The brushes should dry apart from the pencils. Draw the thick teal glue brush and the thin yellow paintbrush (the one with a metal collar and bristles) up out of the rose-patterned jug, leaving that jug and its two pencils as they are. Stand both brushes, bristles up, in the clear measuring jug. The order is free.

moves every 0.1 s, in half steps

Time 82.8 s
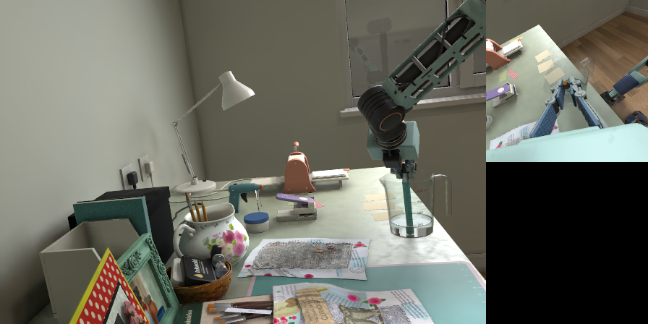C512 R587577512537562569588501453014e628482437

hold
hold
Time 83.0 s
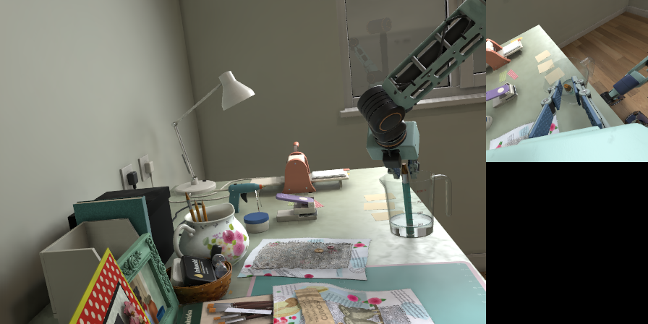C512 R587577511537562569588500453033e628482437

hold
hold
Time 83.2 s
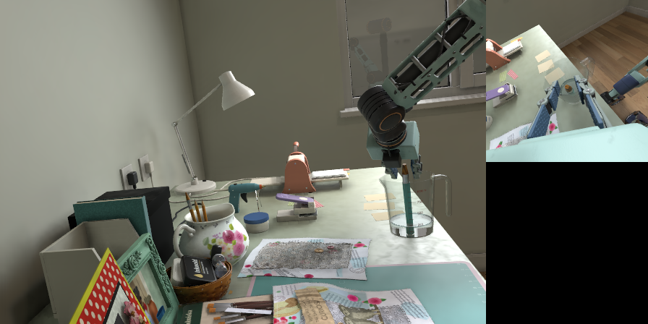C512 R587577511537562569588500453038e628482437

hold
hold
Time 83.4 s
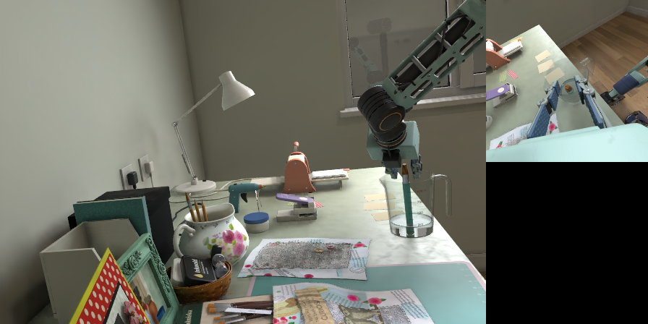C512 R587577511537562569588500453038e628482437

R498486496
R495470491500500500497
